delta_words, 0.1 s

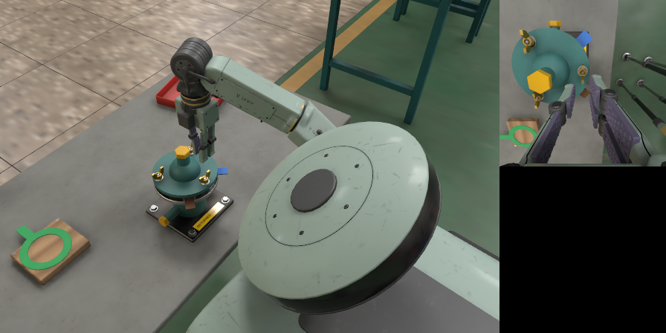R -116 738 790, 0 100 0, 80 0 -59, 20. Base. Camera 1004, 0 71 70, 100 0 0

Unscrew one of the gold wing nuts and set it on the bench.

R down 5 B500500500
